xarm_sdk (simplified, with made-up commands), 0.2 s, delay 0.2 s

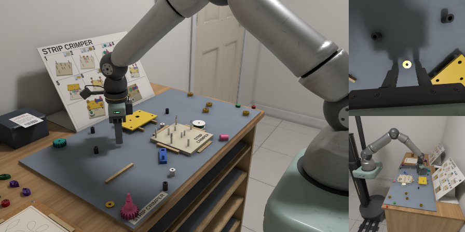R 623 99 32, 0 0 -100, 71 -70 0, 36. Base. Camera 23 670 486, 51 -74 -43, -82 -57 1
arm.set_servo_cartesian([623.3, 99.2, 31.9, 180.0, 0.0, 45.3])
arm.set_gripper_position(274)
base.move(0.0, 0.0, 0.0)

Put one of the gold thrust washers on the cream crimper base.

arm.set_servo_cartesian([623.2, 99.2, 24.6, 180.0, 0.0, 45.3])
arm.set_gripper_position(270)
